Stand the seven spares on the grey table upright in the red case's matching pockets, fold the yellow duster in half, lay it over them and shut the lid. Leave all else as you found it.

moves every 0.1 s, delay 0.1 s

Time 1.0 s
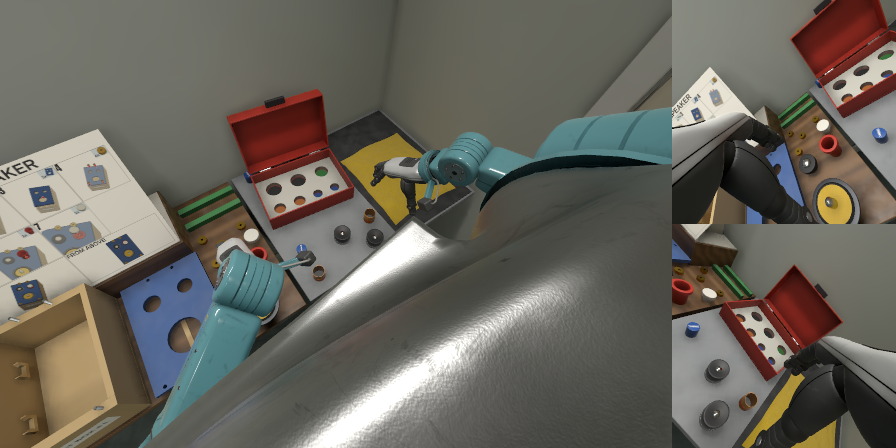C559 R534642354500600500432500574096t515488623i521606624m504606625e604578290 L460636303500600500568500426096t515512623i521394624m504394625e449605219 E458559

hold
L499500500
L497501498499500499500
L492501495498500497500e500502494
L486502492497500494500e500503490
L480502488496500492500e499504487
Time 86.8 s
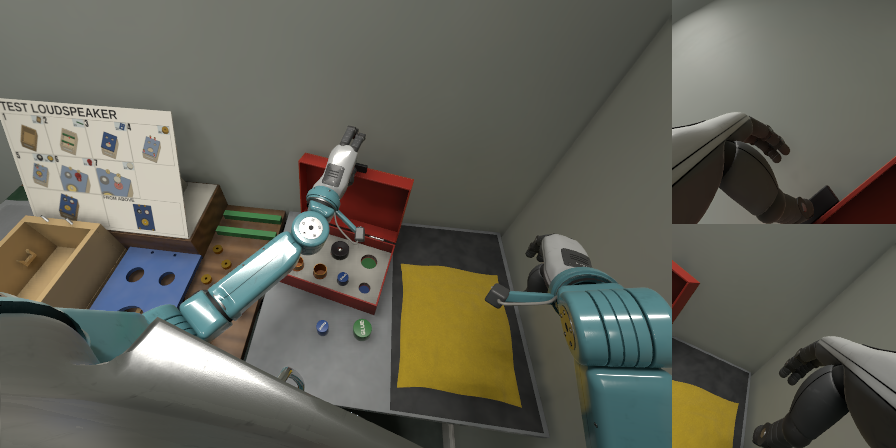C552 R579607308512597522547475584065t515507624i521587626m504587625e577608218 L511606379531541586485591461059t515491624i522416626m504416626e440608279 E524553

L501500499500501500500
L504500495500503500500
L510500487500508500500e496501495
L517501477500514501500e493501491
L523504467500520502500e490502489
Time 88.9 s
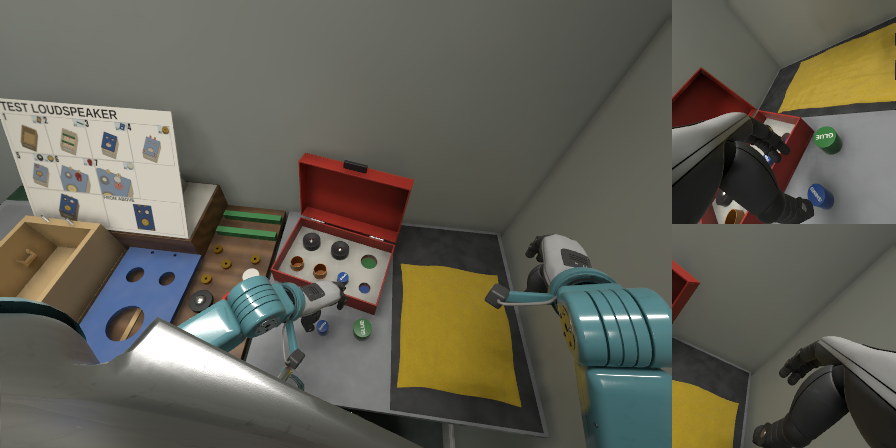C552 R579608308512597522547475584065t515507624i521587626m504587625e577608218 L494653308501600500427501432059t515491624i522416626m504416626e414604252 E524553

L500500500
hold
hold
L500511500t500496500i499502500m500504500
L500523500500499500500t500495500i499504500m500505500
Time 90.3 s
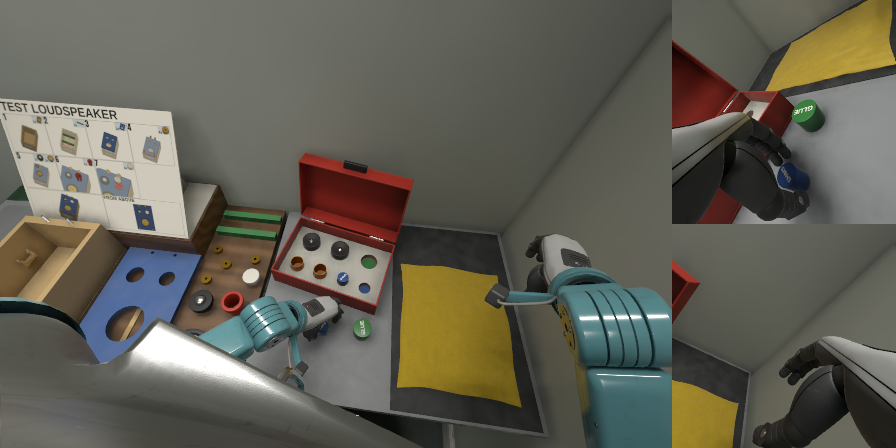C552 R579608308512597522547475584065t515507624i521587626m504587625e577608218 L494671308500600500427500432047t515484624i521422625m505422625e418606251 E524553

L500500500499500501500t500495500i500505500m500506500
Lt500489500i500511500m500511500
L500500500500500500500t500488500i500512500m500512500
Lt500490500i500511500m500511500
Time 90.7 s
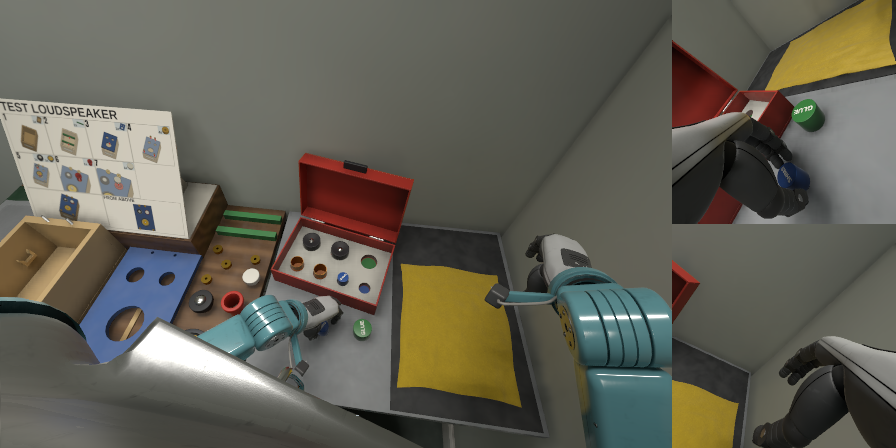C552 R579608308512597522547475584065t515507624i521587626m504587625e577608218 L494671308499600499427499432033t515477624i521429625m505429625e418606252 E524553

Lt500498500i500505500m500505500
Lt500502500i499500500m499500500
Lt500495499i500502499m500500499
Lt501488497i500506498m500502499
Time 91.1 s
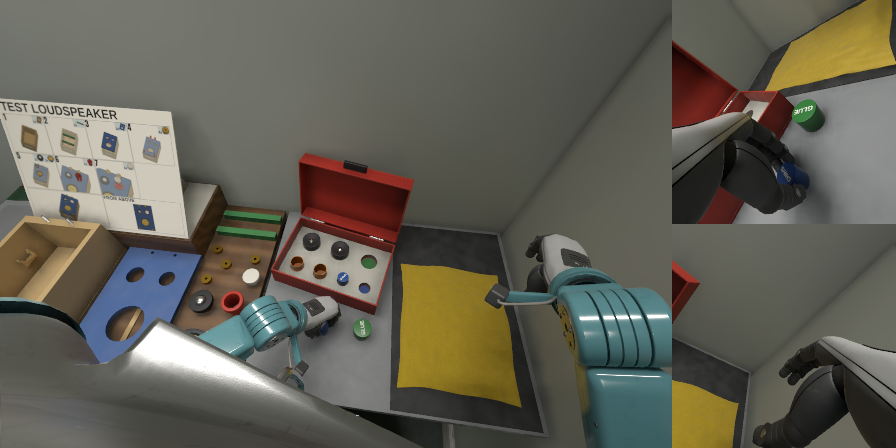C552 R579608308512597522547475584065t515507624i521587626m504587625e577608218 L493671308500600500427500432025t515474624i521434625m504435625e418606251 E524553

Lt501485496i500509497m500504498
Lm500505498
L500495500t501487496i499510497m500506498
L500485500
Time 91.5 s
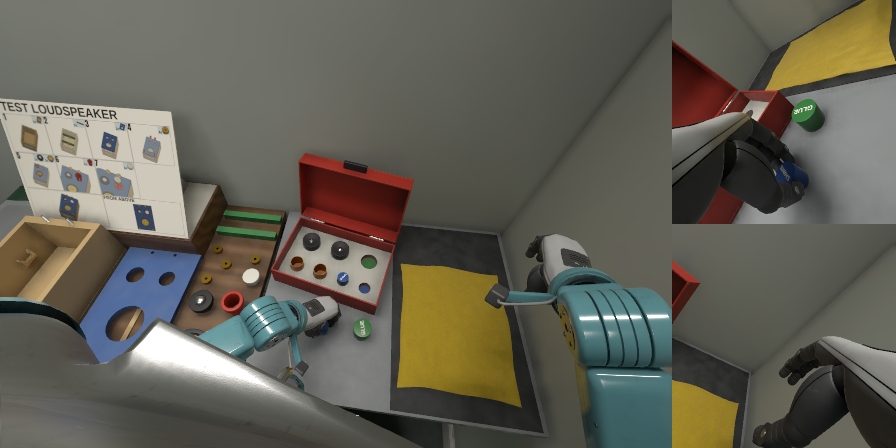C552 R579608308512597522547475584065t515507624i521587626m504587625e577608218 L493671308500600500427500432021t515471624i521435625m504435625e418606251 E524553

L500473500
L501461501
L508460507
L519468518
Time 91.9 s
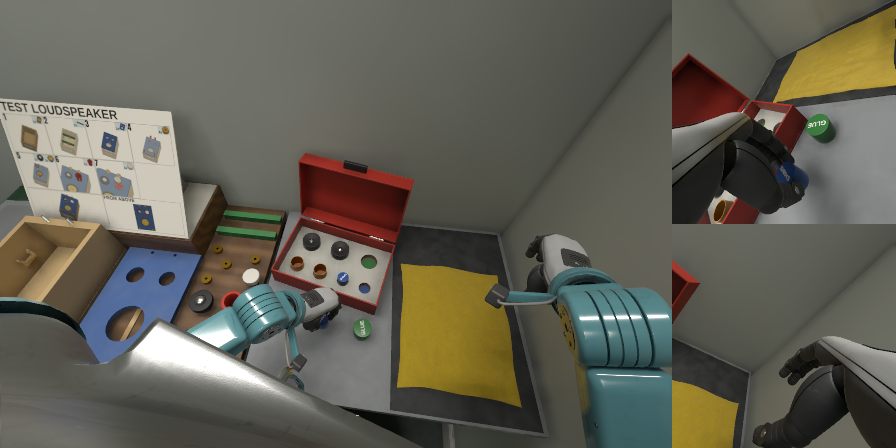C552 R579608308512597522547475584065t515507624i521587626m504587625e577608218 L494658308500600500427500432021t515471624i521436625m504436625e416605252 E524553

L529480528500499500500
L535492534500498500500
L537498535
L537500536500499500500
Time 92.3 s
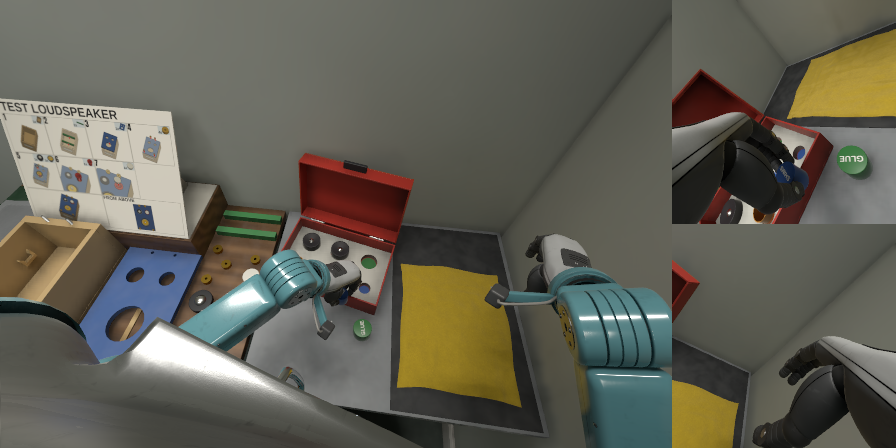C552 R579608308513597522547475584065t515507624i521587626m504587625e577608218 L508651322500600500428499430021t515471624i521436625m504436625e431610265 E524553

L532507531500499500500e532500530
L523520522e518497525
L513528512e509498515
L505526505e504499504
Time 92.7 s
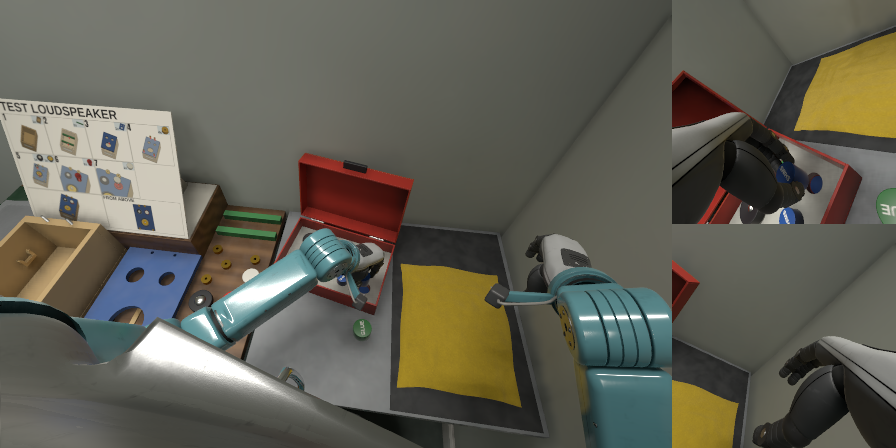C553 R579608308513597522547475584065t515507624i521587626m504587625e577608218 L518656331499600499429499430021t515471624i521436625m504436625e440609274 E524553

L501517501
L499507500
L499502499
hold
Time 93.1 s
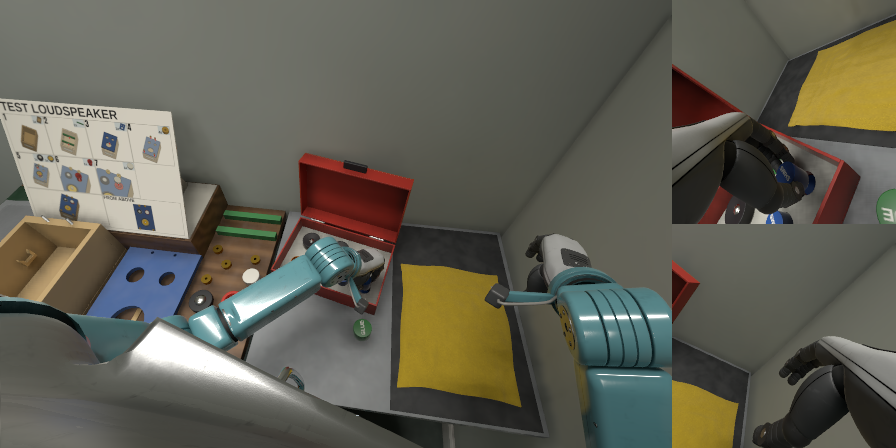C552 R579608308512597522547475584065t515507624i521587626m504587625e577608218 L518663332500600500429499430021t515471624i521436625m504436625e441609275 E524553

L500500500500499500500
hold
hold
L500503500
L501507500
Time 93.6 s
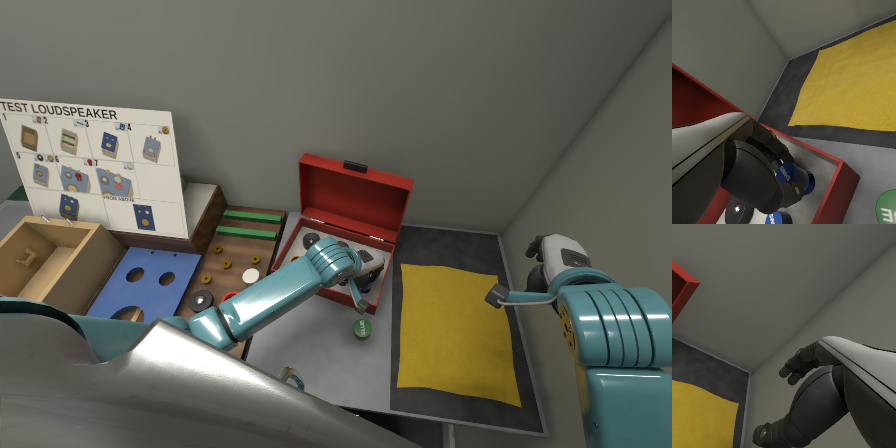C552 R579608308512597522547475584065t515507624i521587626m504587625e577608218 L518663332500600499430499429021t515471624i521436625m504436625e442609275 E524553

L501509500
L501510500e498499505
L500510500e496498507
L499510500e497498506
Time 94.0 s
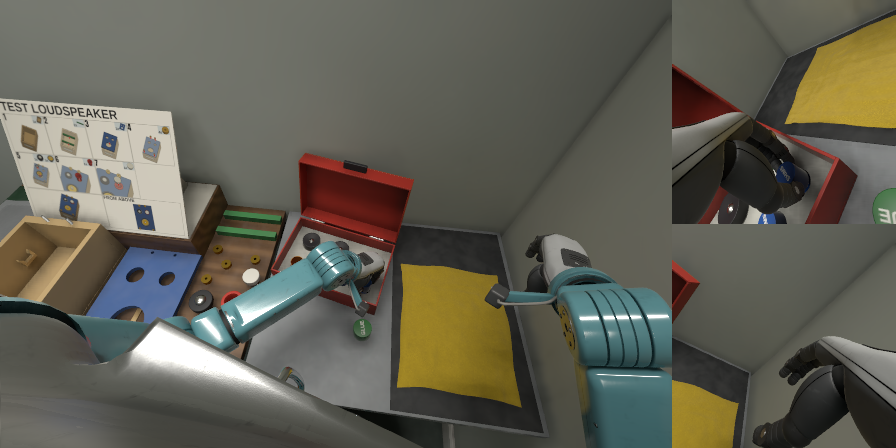C552 R579608308512597522547475584065t515507624i521587626m504587625e577608218 L519666332500600500430499429021t515471624i521436625m504436625e442609276 E524553

L500506500e499499503
hold
hold
L500500500
hold
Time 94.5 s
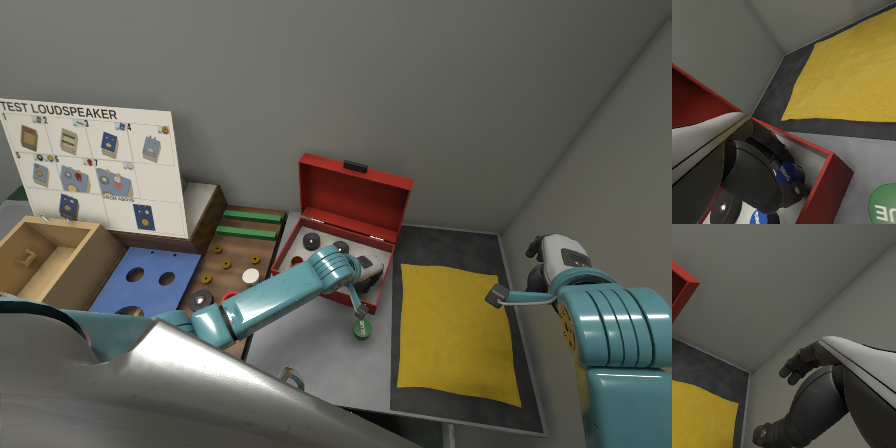C552 R579608308512597522547475584065t515507624i521587626m504587625e577608218 L519669332500600500430499429021t515471624i521436625m504436625e441608277 E524553

Lt500493498i500505499m500502499
L500501500t501500500i500501500m500501500
Lt500501500i500499500m500499500
L500500500t500501500i500498500m500498500
L500499500t500501500i500498500m500497500
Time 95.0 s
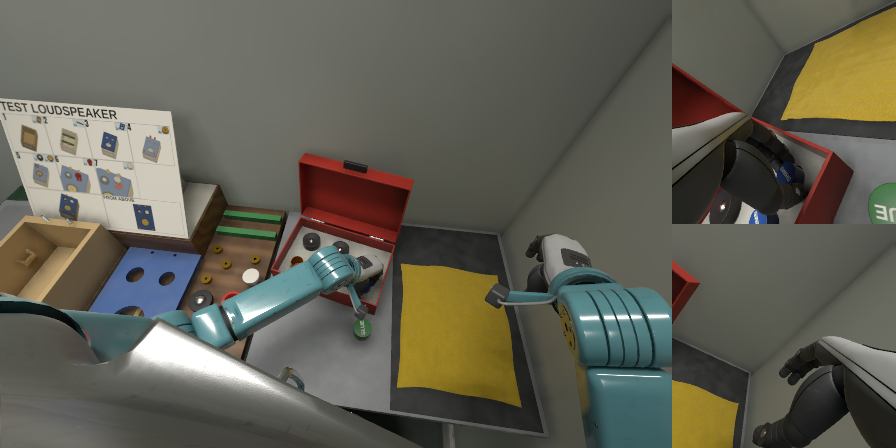C552 R579608308512597522547475584065t515507624i521587626m504587625e577608218 L519669332500600500430499429024t515474624i521434625m504435625e441608277 E524553

L500498500t500502500i500497500m500497500
L500492500t500509500i500491500m500491500
L500482500t500515500i500486500m500486500
L500474497500502500500t500515500i500485500m500484500
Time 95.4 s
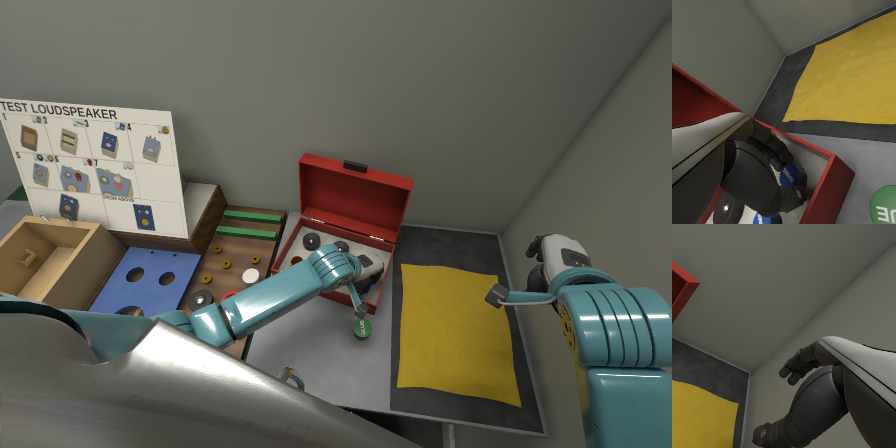C552 R579608308512597522547475584065t515507624i521587626m504587625e577608218 L519666332500600500430499429035t515478624i521428625m504428625e441608277 E524553

L499470491500504500500
L498474484500508500500i500495500
L497484478500514500500i500498500
L497494474500518500500
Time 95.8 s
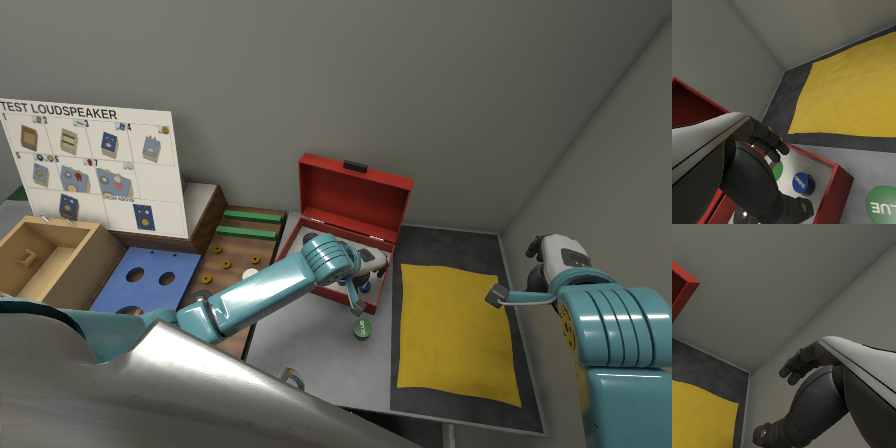C552 R579608308512597522547475584065t515507624i521587626m504587625e577608218 L518655326500600500422500438061t515491624i521415625m504415625e435607278 E524553

L497499472499519500500
L497500470499519500500
L497501470500519500500
L496505473500518500500
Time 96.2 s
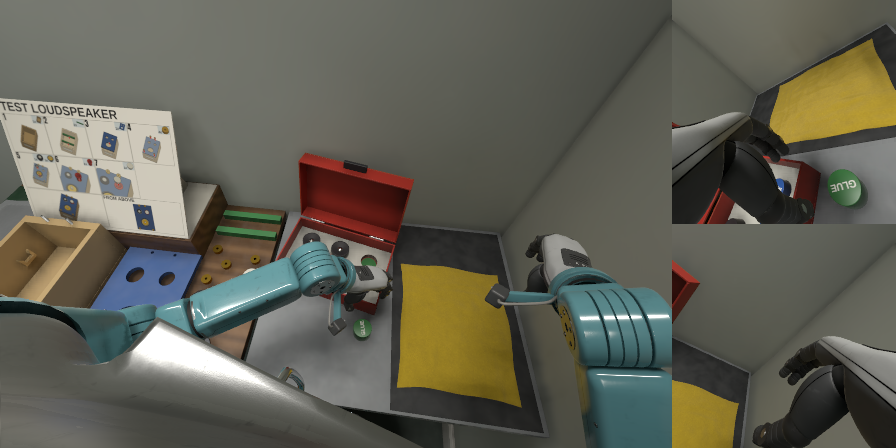C552 R579608308512597522547475584065t515507624i521587626m504587625e577608218 L517654315500600500409500459061t515491624i521415625m504415625e429606279 E524553

L497512476499515500500
L498522483499511500500
L499532492
L500532498
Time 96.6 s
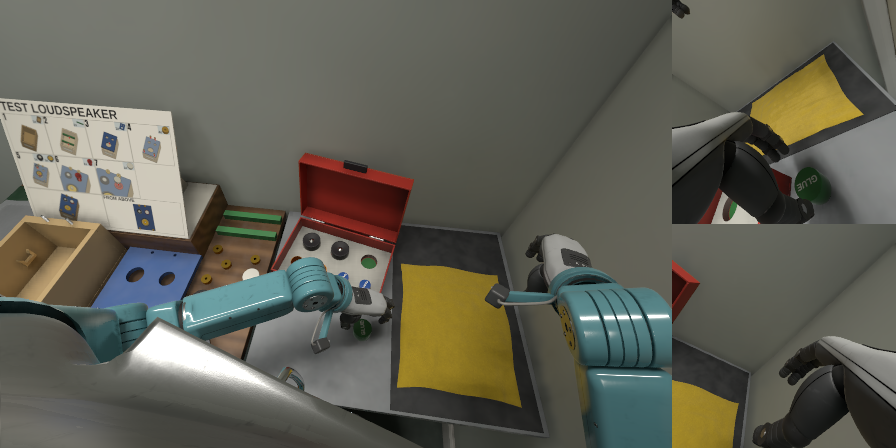C552 R579608308512597522547475584065t515507624i521587626m504587625e577608218 L516661307499600500403499477061t515491624i521415625m504415625e425605280 E524553

L500526499
L500516500
L500507500
hold
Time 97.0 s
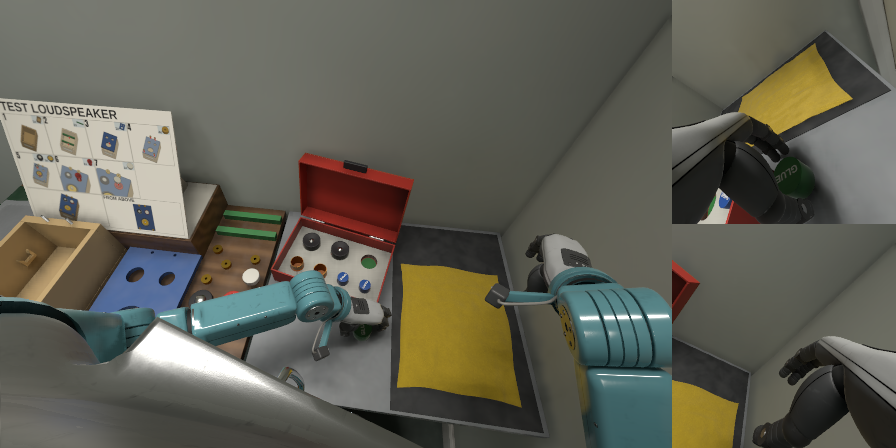C552 R579608308512597522547475584065t515507624i521587626m504587625e577608218 L516671306500600499403499477061t515491624i521415625m504415625e427606278 E524553

hold
Lt500495500i500503500m500503500
Lt500490500i500509500m500508500
Lt500487500i500512500m500512500
Lt500488500i500512500m500512500
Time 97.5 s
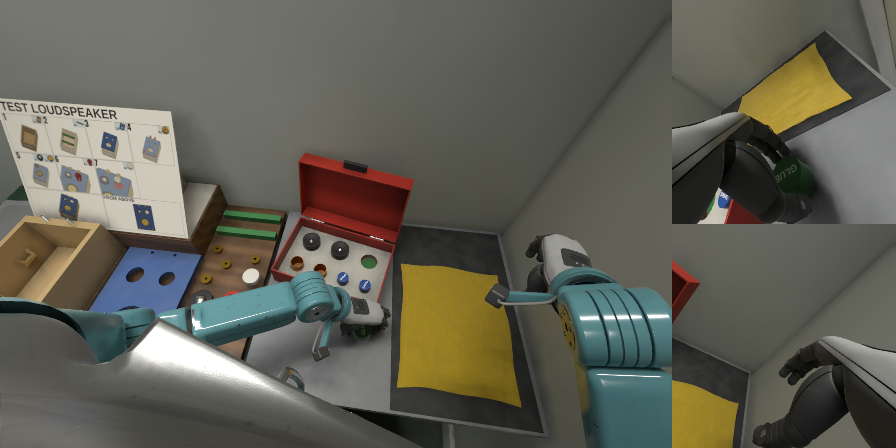C552 R579608308512597522547475584065t515507624i521587626m504587625e577608218 L516671306500600500403500477050t515485624i521421625m504420625e427606278 E524553

Lt500498500i500503500m500504500
Lt500498500i500502500m500499500
Lt501491499i500505499m500500499
Lt501486497i500509498m500503499
L500498500
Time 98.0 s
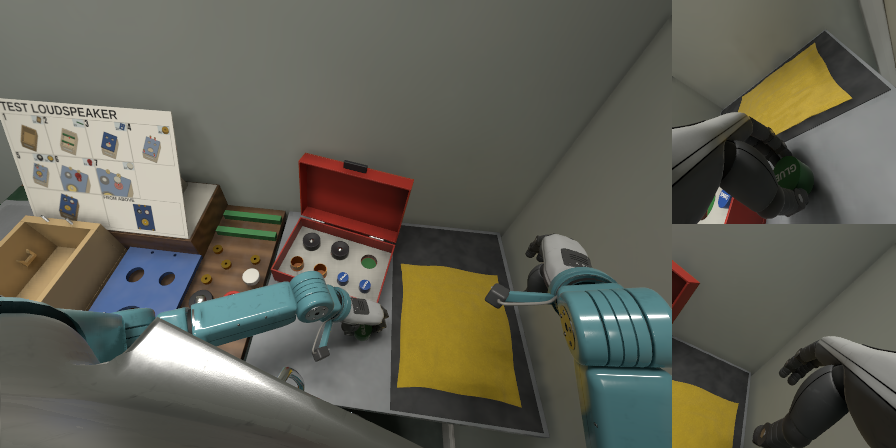C552 R579608308512597522547475584065t515507624i521587626m504587625e577608218 L516671306500600500403500477037t515479624i521427625m504426625e427606278 E524553

L500490500t501486497i499511498m501506499
L500480500
L500467501
L501459504
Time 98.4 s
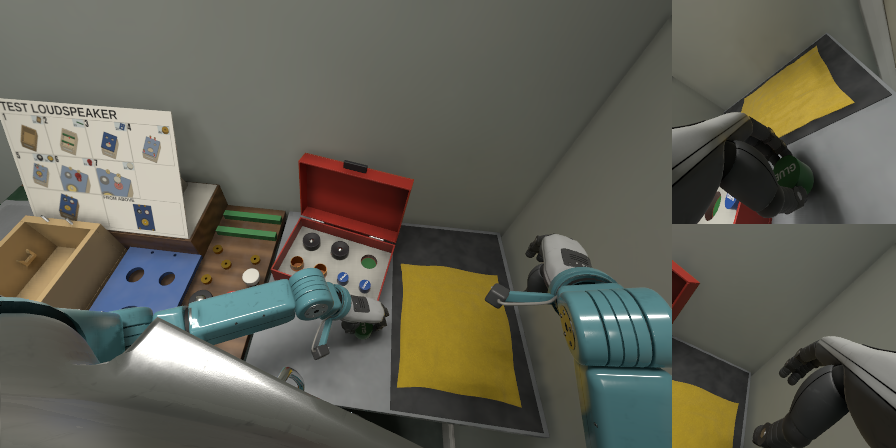C552 R579608308512597522547475584065t515507624i521587626m504587625e577608218 L516665306500600500403499477035t515477624i521428625m504427625e425605279 E524553

L503463518
L505474533500499500500
L507487544
L508496548500499500500
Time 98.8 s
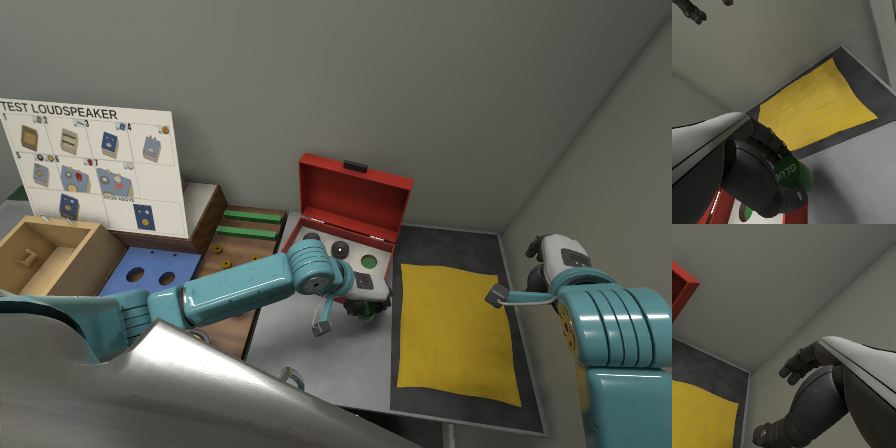C552 R579608308512597522547475584065t515507624i521587626m504587625e577608218 L517652316500600500403500476035t515478624i521428625m504427625e427602288 E524553

L508499550
L507499550500499500500
L507500551
L507502548501499500500
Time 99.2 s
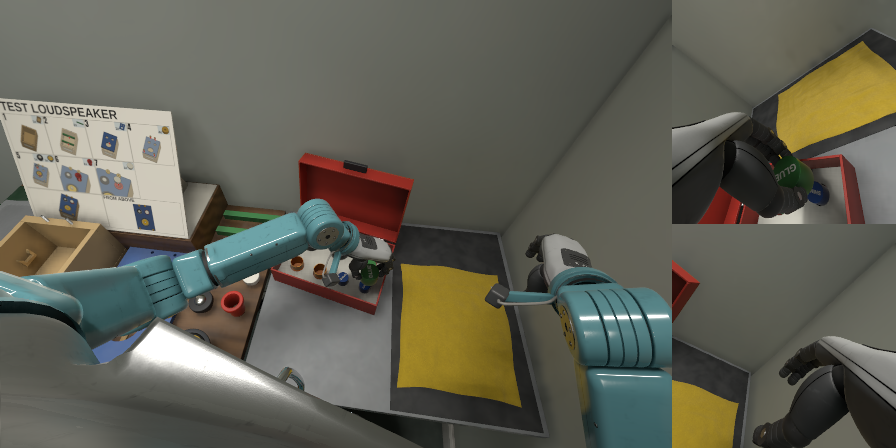C552 R579608308513597522547475584065t515507624i521587626m504587625e577608218 L520651337499600499403499475035t515478624i521428625m504427625e436597299 E524553

L506514537501498500500
L504526523
L501528511
L500521504
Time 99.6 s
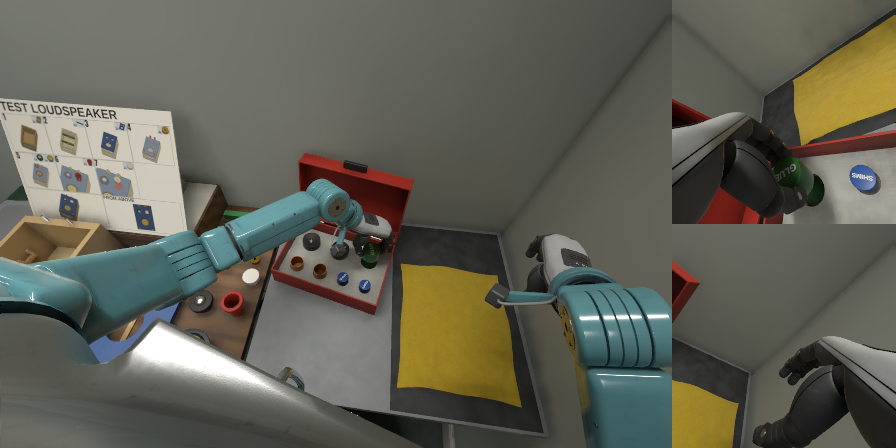C552 R579608308513597522547475584065t515507624i521587626m504587625e577608218 L522658351499600499403499474035t515478624i521428625m504427625e445595303 E524553

L499512500
hold
L500501499
hold
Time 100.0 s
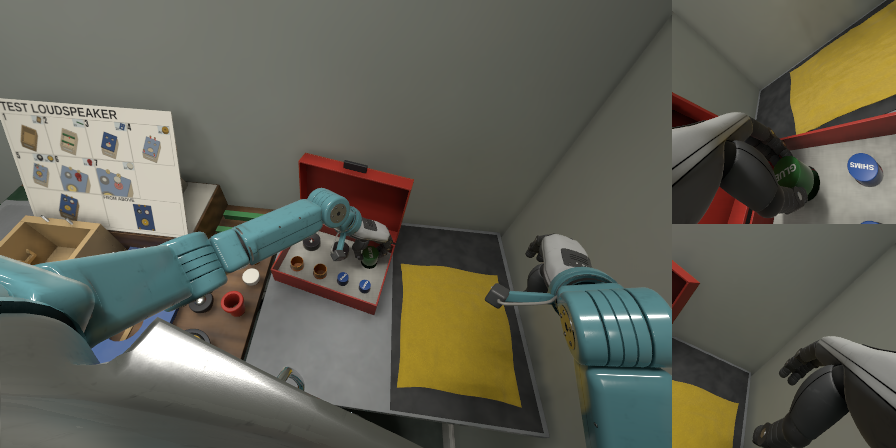C552 R579608308512597522547475584065t515507624i521587626m504587625e577608218 L522662351499600500403499474035t515478624i521428625m504427625e446596302 E524553

hold
L500505500
L500511500
L500514500
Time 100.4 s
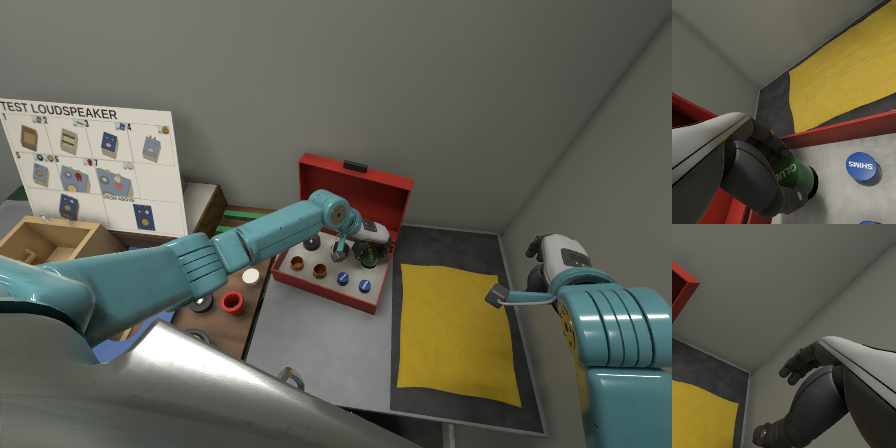C552 R579608308512597522547475584065t515507624i521587626m504587625e577608218 L522665351499600500404499474035t515478624i521428625m504427625e447596302 E524553

L500514501
L501509500
L500503500
hold
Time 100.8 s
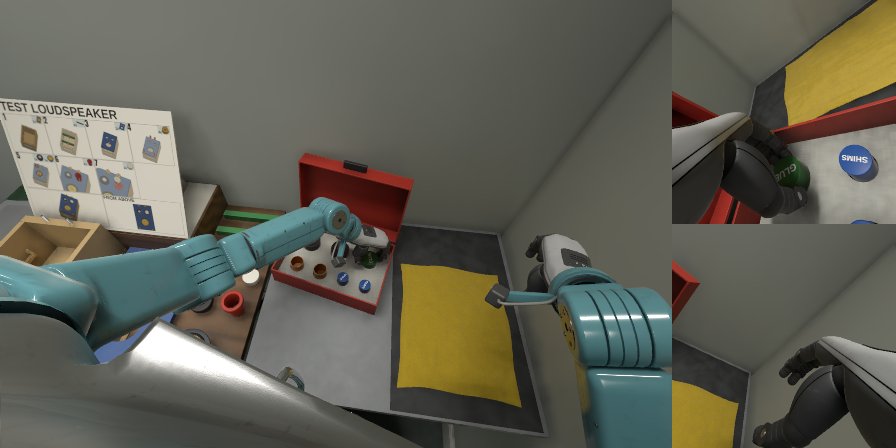C552 R579608308512597522547475584065t515507624i521587626m504587625e577608218 L523669351499600500403499474035t515478624i521428625m504427625e450596302 E524553

hold
L500500500
Re494501501
Re484504501
Re477505501
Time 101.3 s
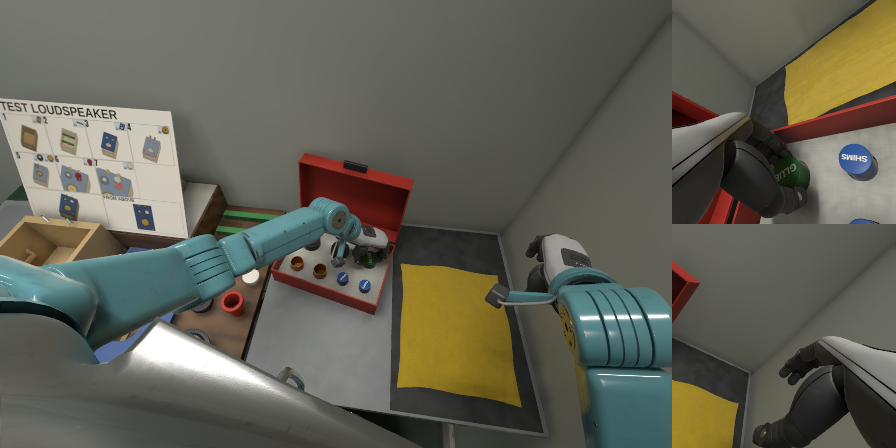C552 R579607308512597522547475584065t515507624i521587626m504587625e574609218 L522669351499600500404499474035t515478624i521428625m504427625e449596302 E524553

Re482503501
hold
hold
Lt502488497i500509498m500503499
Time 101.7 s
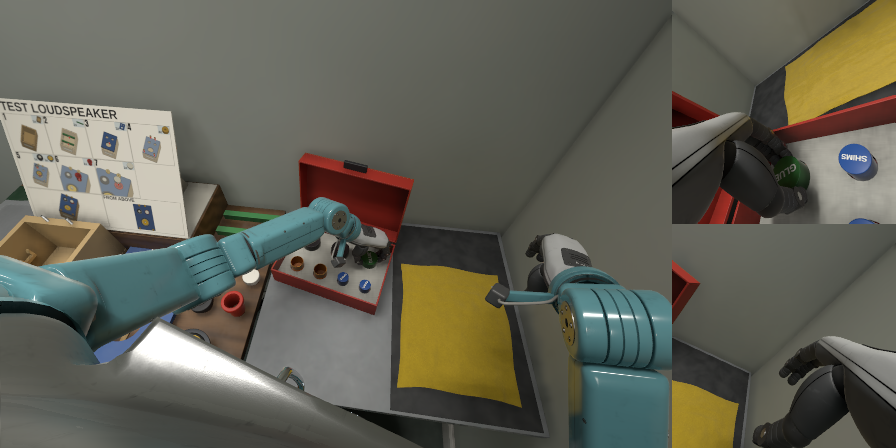C552 R579607308512597522547475585065t515507624i521587626m504587625e570610218 L522669351499600500404499474035t515478624i521428625m504427625e450596302 E524553

L500501500t501495499i500504499m500501499
Lt500501500i500499500m500499500
L500499500
Lt500501500i500498500m500498500
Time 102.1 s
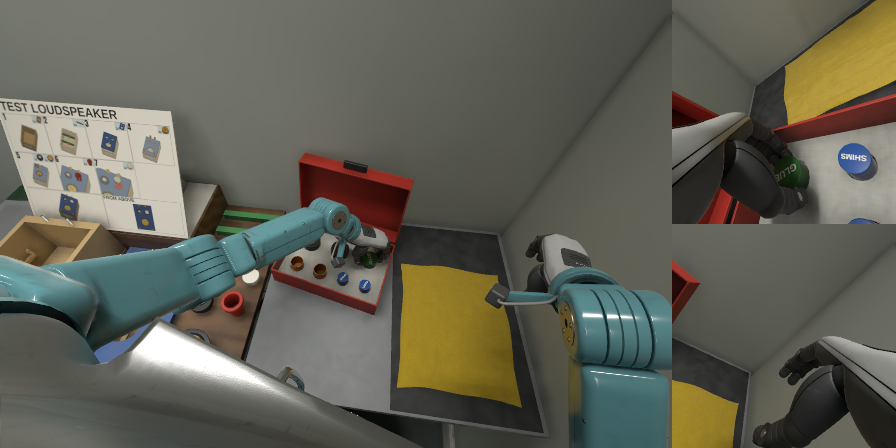C552 R579607308512597522547475584065t515507624i521587626m504587625e570610218 L522669351499600500404499474038t516479624i522427625m504426625e450596302 E524553

R500501500499500501500 L500497500t500502500i500498500m500497500
R502506500 L500488500t500505500i500495500m500495500
R504511500499499501500e510498494 L500478499t500511500i500490500m500490500
R506519500498499501500e518497491 L503471495500498500500t500512500i500489500m500490500
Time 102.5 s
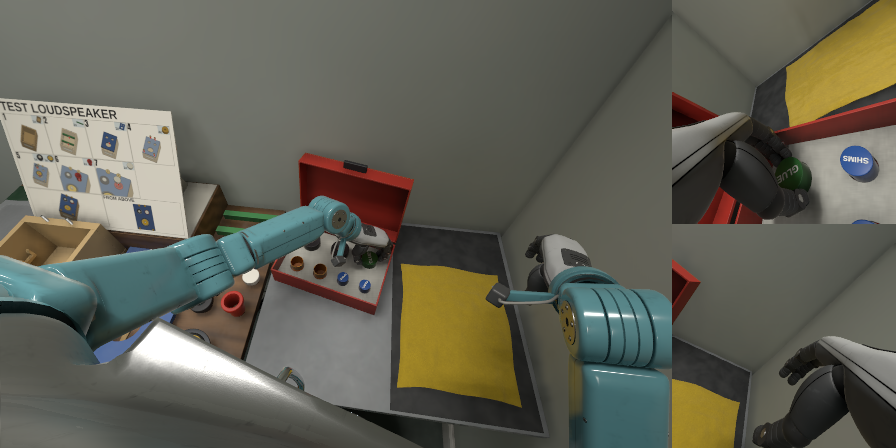C552 R579608308512597521548476585065t515507624i521587626m504587625e570610218 L522667351499600500404499474042t516481624i522424625m504423625e448596302 E524553

R508524501497498501500e515497490 L506470491500495500500
R510530501496498502500e509499489 L510479486499490500500
R510533501496498503500e506499490 L512489482499484500500
R511534501496498502500 L514497478500482500500
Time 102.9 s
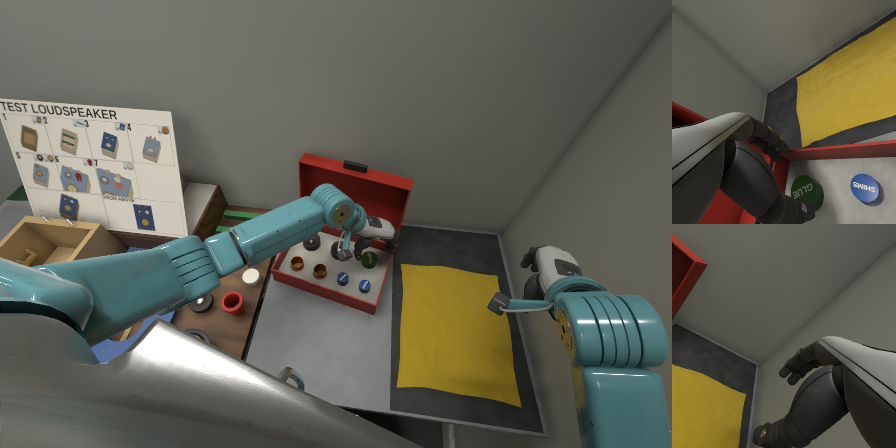C552 R583620308509598516546482587065t515507624i521587626m504587625e576609213 L525655347499600500407499464064t516493624i522413625m504414625e444598299 E524553

R511534500496498502500 L516499477500481500500
R512535500496499502500 L516500477500481500500
R512535501496499502500 L516500477500481500500
R511534501496498502500 L516500476500481500500e516510476
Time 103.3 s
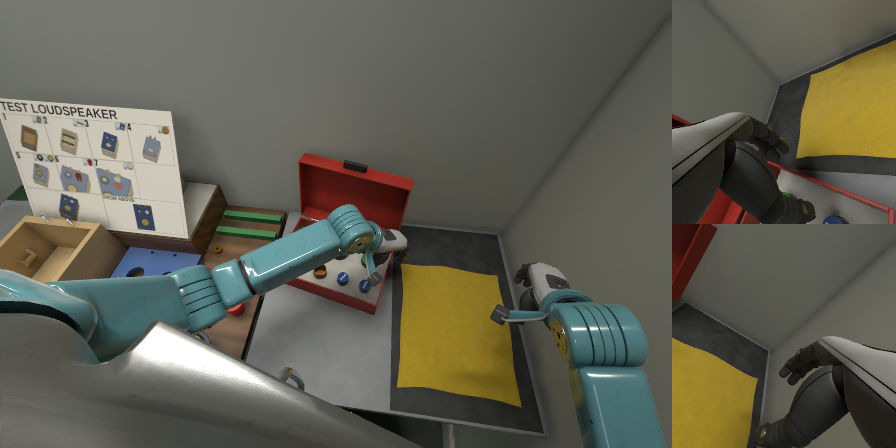C552 R587635308505599510544489589065t515507624i521587626m504587625e578608211 L532655337499600499420499440064t516493624i522413625m504414625e449604288 E524553

R511534501496498502500 L516500476500481500500e516507481
R511534501496498502500 L516500477501481500500e519506480
R511535501496498502500 L516500477501481500500
R510535501496498503500 L516501476500481500500
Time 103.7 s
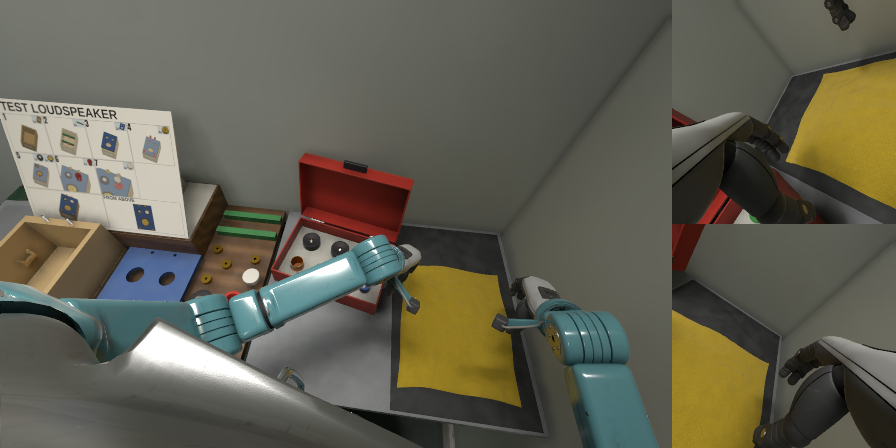C552 R591648308503600505542495591065t515507624i521587626m504587625e580608211 L538655328500600500437500422064t516493624i522413625m504414625e455607282 E524553

R509535501496498503500 L515502477500482500500e523501481
R506533501 L513506480500483501500e520498490
R503532500 L511512484500484500500e517496496
R500527500 L508525488500490500500e510495506
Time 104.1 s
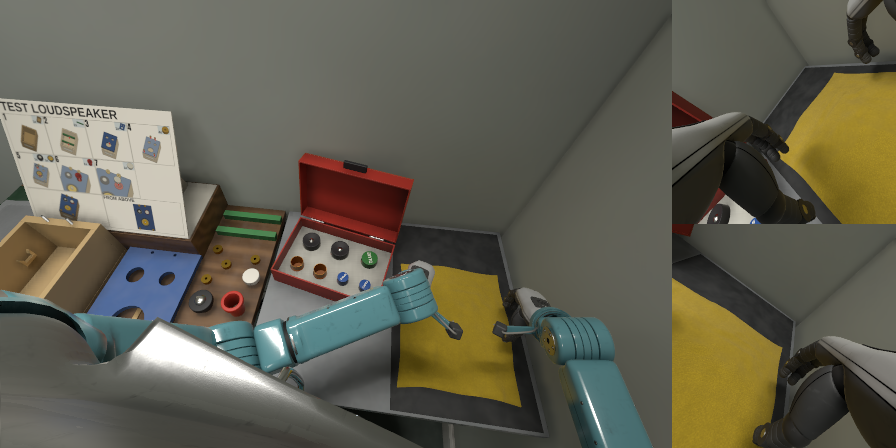C552 R595662308499600499540501592065t515507624i521587626m504587625e581607214 L544656319500600500460499408064t516493624i522413625m504414625e464607273 E524553

R500520500 L505537493e505495515
R500515500 L501537498e503495516
R500511500 L499529500e503495512
R500509500 L500520500e503496508
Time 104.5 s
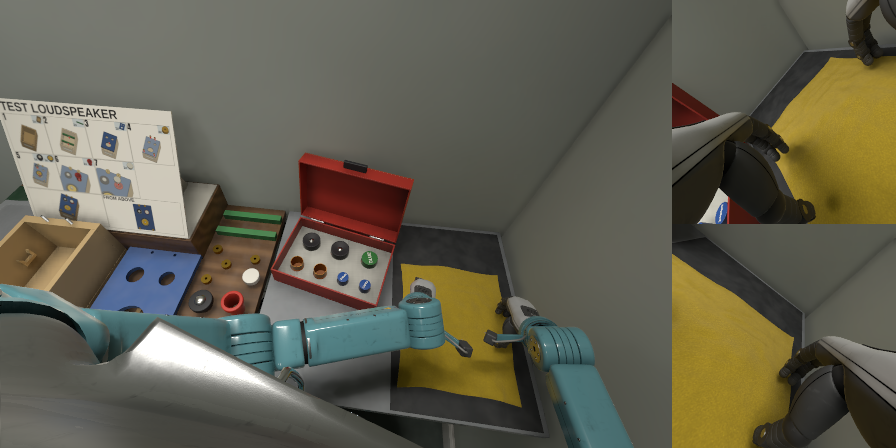C553 R595672308499600499540501592065t515507624i521587626m504587625e580608215 L547668315499600500468500405064t516493624i522413625m504414625e468605277 E524553

R500507500 L500514499e503497505
R500505500 L500507500
Lm500499501
Rm500501501 Lm500499501
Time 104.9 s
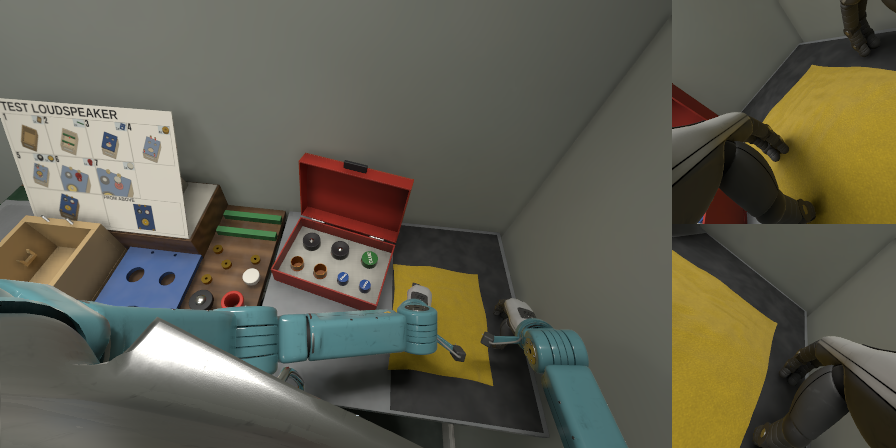C552 R595674309500600500540500592064t515507624i521586626m504586625e579608216 L547674316500600500468500405064t516493624i521414625m504414625e470604280 E524553

Lt499500500
Rm500502501 Li500499500
Rt500506500i500495500m500495501 Lt500493500i500506500m500505500
Rt500511500i500490500m500489501 L500503500t500487500i500511500m500511500e500499503
Rt500512500i500489500m500488500 Lt500487500i500512500m500512500e500498504
Rt500511500i500489500m501500500 Lt500488500i500512500m500512500
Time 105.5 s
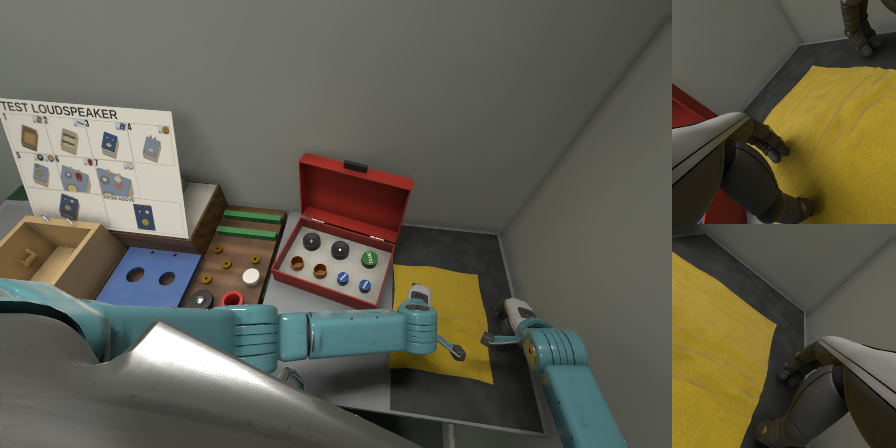C552 R595674309500600501540499592053t515513624i521580626m504583626e579608216 L547674316500600500468500405054t515488624i521420625m504418625e470604281 E524553

Rt500510500i500487500 Lt500489500i500512500m500512500
Rt500510500i500487500m500503500 Lt500490500i500503500m500512500
Rt500510500i500493500 Lt500490500i500499499m500512500
Rt500511500i500497499 Lt500489500m500505500
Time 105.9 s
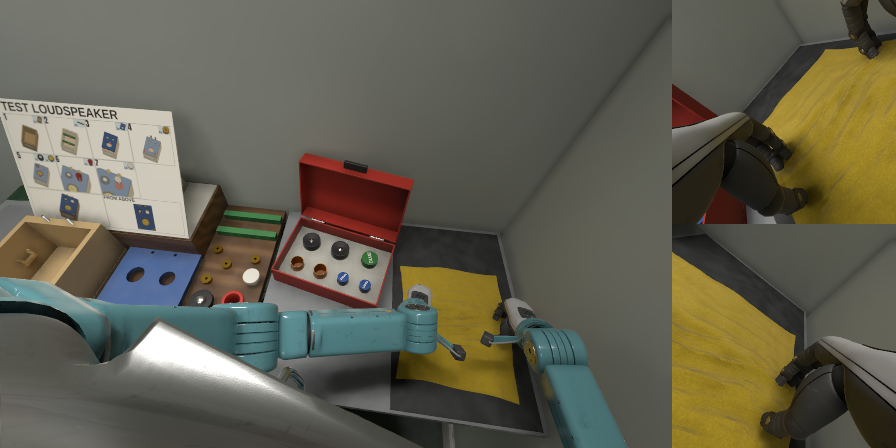C552 R595674309500600501540499592037t515525625i521569627m504584625e579608216 L547674316500600500468500405033t515478625i521424626m504435625e470603281 E524553

Rt501512497i500486496m500493499 Lt501500500i500502500
Rt502525491i499476493m500487498 Lt502486496i499512498m501504498
Rt504534484i499473489m501482496 Lt503473490i499522495m501510496
Rt503525487i499482492 Lt505462484i499526492m501513495
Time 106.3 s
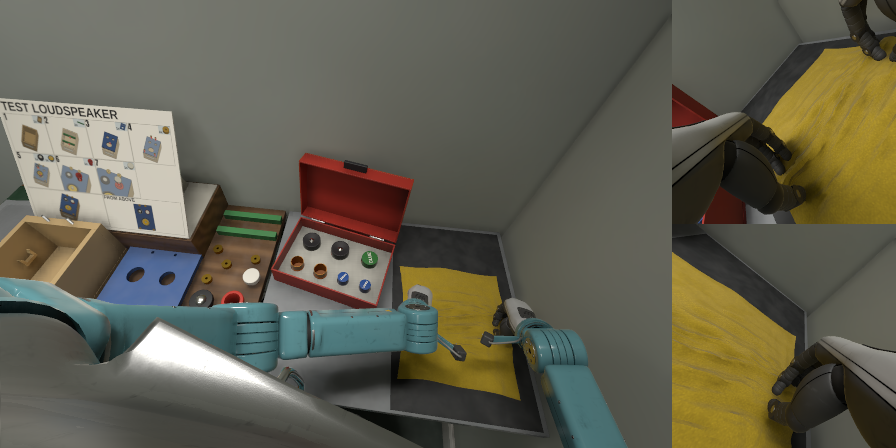C552 R595674309500600500540500592006t516543620i520552622m504576624e579608216 L547675316500600499468499405014t516466622i521433624m505440624e469603281 E524553

Rt503519491i500485493m500489498 Lt503473488
Rt501486506i504508504m499503503 Lt502484493i500513496m500507498
Rt501488505m499500503 Lt502483492i500514496m500507498
Rm500495503 Lm500508497
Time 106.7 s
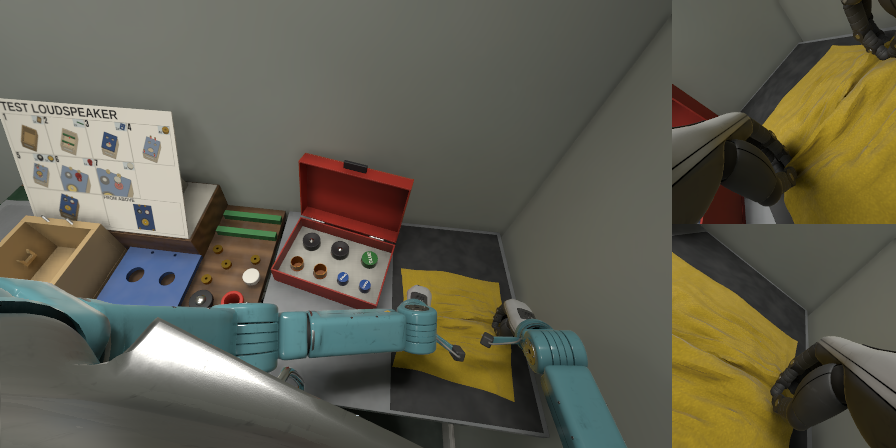C552 R595675308499600500540500592005t515541622i521553623m504568623e579608216 L547675316500600500468500405000t517454619i521440622m505446622e470604281 E524553

Rt501503500i499500500m500501501 Lt501483492i499515495m500508497
Rt502518494i499490496m500498499 Lt500488495i499511496m500506498
Rt503525491i499485494m500496498 Lt500493498i500507498m500504499
Rt502515494i500491496m500497499 Lt499498500i500505499m500503500
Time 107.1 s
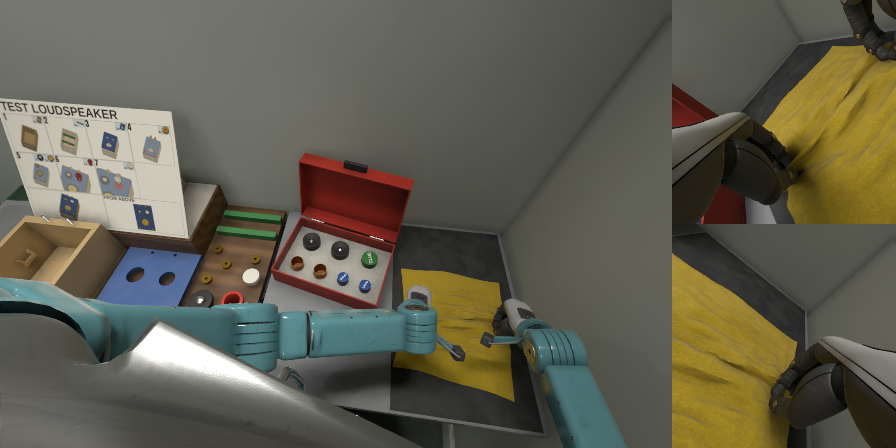C552 R595675309500600500540500592001t516543622i521553623m504567624e579608216 L547675316500600500468500405000t517455620i520441623m504447623e469604281 E524553

R500500500500500500500t500488503i500509502m500494502 L500500500t499501501i500503500m500502500
Ri500510502m500494502 Lt499500501
Ri500511502m500494502 Lt499499500
Ri500510502 Lt499498500i500503499m500502500
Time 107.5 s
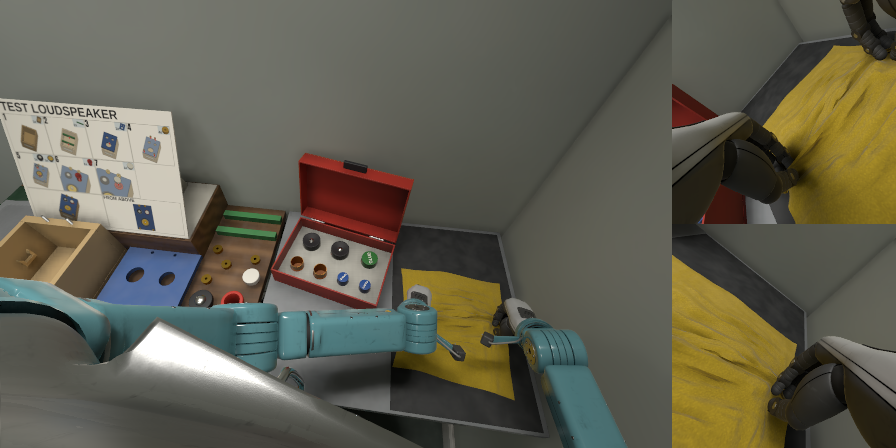C552 R595674309500600501540500592009t515536624i521557624m504563626e579608216 L547674316500600500468500405000t517456621i521442624m504448624e469604281 E524553

Rm501494500 Lm500503500
Ri500509502 Lt499500500
R500504498i500509502 L500502500500500500500t498501501i500501500m500502500
R499507497m501493498 L499503500t498503501m500501500
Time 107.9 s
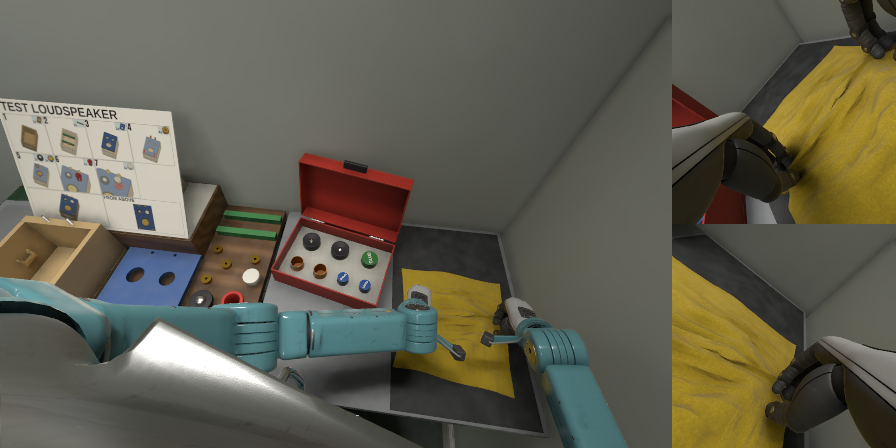C552 R595674309500600501540499592013t515533624i521559624m504563627e579608216 L547674316500600500468500405000t517457622i521442624m504448625e469603281 E524553

R499508496498501501500i500509502 L499504499t498504501i500499500e500499504
Rm501492497 Lt498504501i500499500
Ri500510502
Ri500510503m501491497 Lt498504502i500499501m500499501
